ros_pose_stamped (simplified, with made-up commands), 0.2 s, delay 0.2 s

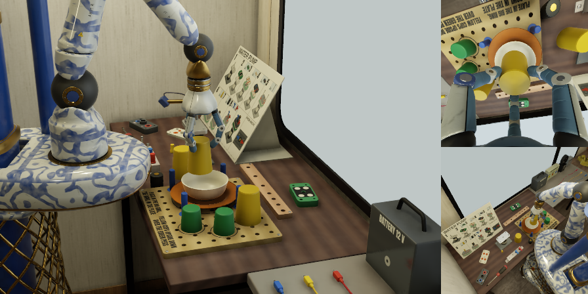R 359 67 179, 0 1 -100, 43 90 1, 49, tips 0 -33 146, 29 17 147, -28 16 146. Base. Camera 470 -1450 799, -3 92 -38, 100 4 0
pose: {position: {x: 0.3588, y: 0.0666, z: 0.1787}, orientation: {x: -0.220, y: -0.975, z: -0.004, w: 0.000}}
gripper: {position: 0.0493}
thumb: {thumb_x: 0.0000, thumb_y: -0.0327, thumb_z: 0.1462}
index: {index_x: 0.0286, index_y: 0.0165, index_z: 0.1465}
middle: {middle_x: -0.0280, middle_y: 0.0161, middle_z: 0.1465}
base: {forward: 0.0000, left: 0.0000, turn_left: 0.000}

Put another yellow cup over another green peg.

pose: {position: {x: 0.3522, y: -0.0290, z: 0.1765}, orientation: {x: -0.240, y: -0.971, z: 0.000, w: 0.001}}
gripper: {position: 0.0348}
thumb: {thumb_x: 0.0000, thumb_y: -0.0244, thumb_z: 0.1437}
index: {index_x: 0.0176, index_y: 0.0102, index_z: 0.1430}
middle: {middle_x: -0.0171, middle_y: 0.0097, middle_z: 0.1429}
base: {forward: -0.0001, left: 0.0001, turn_left: 0.000}
